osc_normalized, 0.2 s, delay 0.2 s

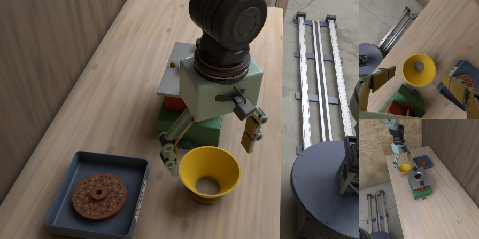R 569 517 942, 0 0 -100, 85 53 0, 158. Camera 543 1009 1555, 13 -69 -72, -98 -19 1

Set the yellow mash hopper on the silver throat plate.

[-0.001, 0.002, -0.099, 0.000, 0.000, 0.000, -0.80]
